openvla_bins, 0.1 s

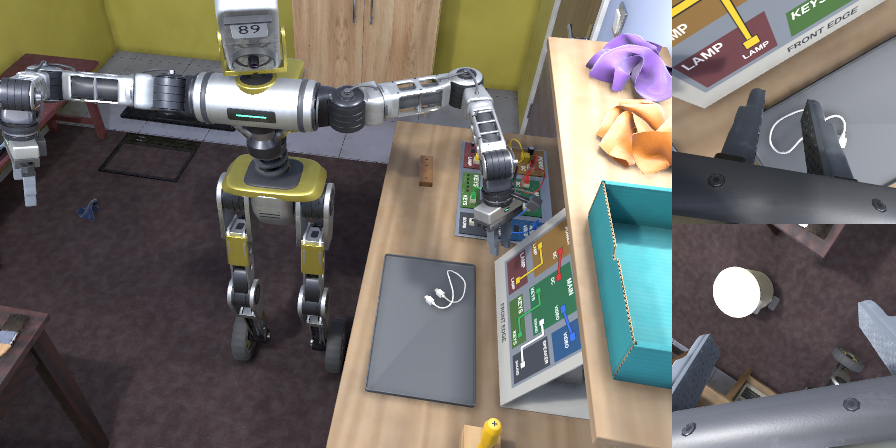R -673 -80 1257, -20 84 50, -56 -52 65, 110. L 379 51 1347, 17 85 50, -79 42 -45, 30. Base. Camera 1167, 0 -71 -70

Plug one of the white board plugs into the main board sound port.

128 128 128 128 128 128 255 122 131 125 135 123 133 69 128 128 128
